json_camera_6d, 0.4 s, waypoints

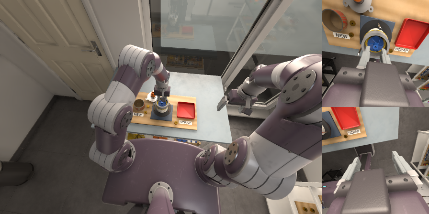R 340 9 591, 0 49 87, 99 10 -6, 94. L 8 -52 812, 0 49 87, 99 11 -6, 32. Base. Head 7 60. Camera 882, 0 -49 -87
{"right": {"position": [0.340, 0.009, 0.591], "rotation": [0.121, -0.863, 0.491, 0.993, 0.105, -0.060], "gripper": 0.094}, "left": {"position": [0.008, -0.052, 0.812], "rotation": [0.123, -0.866, 0.484, 0.992, 0.105, -0.063], "gripper": 0.032}, "base": [0.000, 0.000, 0.000], "head": [0.121, 1.052]}

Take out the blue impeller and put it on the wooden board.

{"right": {"position": [0.340, 0.008, 0.592], "rotation": [0.121, -0.863, 0.491, 0.993, 0.105, -0.060], "gripper": 0.094}, "left": {"position": [0.010, -0.036, 0.842], "rotation": [0.123, -0.866, 0.485, 0.992, 0.105, -0.064], "gripper": 0.032}, "base": [0.000, 0.000, 0.000], "head": [0.121, 1.052]}
